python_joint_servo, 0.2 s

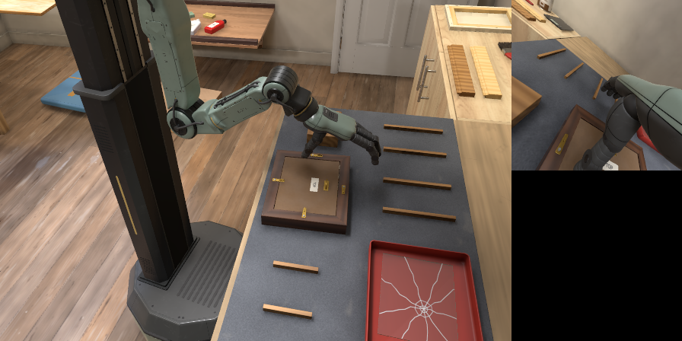R joints 6 -4 132 12 -85 -14, 528 15 81, 14 2 -99, 97 20 14, 115, tips 19 -33 136, 27 144 137, 5 144 137, -16 145 133. Torso joints 714. Base. Camera 691 -870 831, -31 68 -67, 92 38 -4
arm.servo_j([0.109, -0.064, 2.303, 0.212, -1.480, -0.245])
arm.gripper.move(0.115)
arm.move_thumb(0.019, -0.033, 0.136)
arm.move_index(0.027, 0.144, 0.137)
arm.move_middle(0.005, 0.144, 0.137)
arm.move_ring(-0.016, 0.145, 0.133)
torso.move(0.714)
base.move(0.000, 0.000, 0.000)

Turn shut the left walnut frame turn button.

arm.servo_j([-0.008, -0.041, 2.272, 0.137, -1.451, -0.154])
arm.move_thumb(0.019, -0.032, 0.136)
arm.move_middle(0.005, 0.145, 0.137)
arm.move_ring(-0.017, 0.146, 0.133)
